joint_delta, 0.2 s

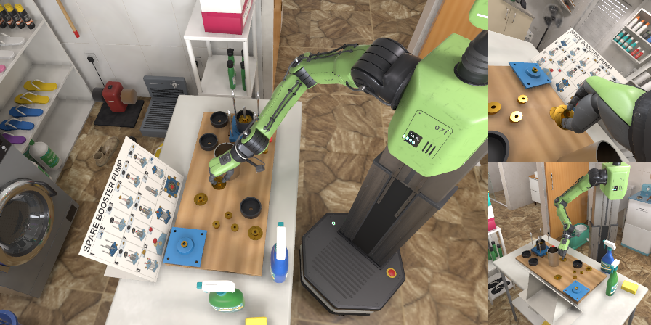R joints -25 49 105 -44 60, 399 -450 146, 15 -15 -98, 89 -41 20, 8, tips 15 30 124, 15 63 125, 7 45 63, -10 44 55. Torso joints 909. Base. Camera 676 86 1169, -32 -44 -84, -74 67 -7

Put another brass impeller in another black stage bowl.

R502435575394474492t500511497i502488497m500500500r500500500
